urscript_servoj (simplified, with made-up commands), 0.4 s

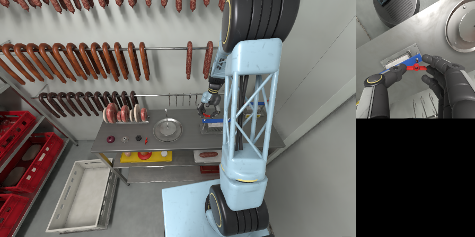R joints 1 27 -13 114 11 46 -75, 608 -108 169, -9 6 -99, 61 79 -1, 48, tips 0 -34 176, 30 23 177, 0 37 178, -30 28 178. Torso joints 588. Camera 17 190 856, 64 -11 -76, -16 -99 0
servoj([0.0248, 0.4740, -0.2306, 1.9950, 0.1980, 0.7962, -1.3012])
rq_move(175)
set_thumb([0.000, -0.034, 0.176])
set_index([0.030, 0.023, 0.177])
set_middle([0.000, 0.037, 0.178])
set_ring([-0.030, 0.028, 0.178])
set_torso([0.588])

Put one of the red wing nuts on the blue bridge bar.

servoj([0.0193, 0.4812, -0.2226, 2.0222, 0.2037, 0.7608, -1.2968])
rq_move(201)
set_thumb([0.000, -0.028, 0.175])
set_middle([0.000, 0.027, 0.176])
set_ring([-0.030, 0.028, 0.177])
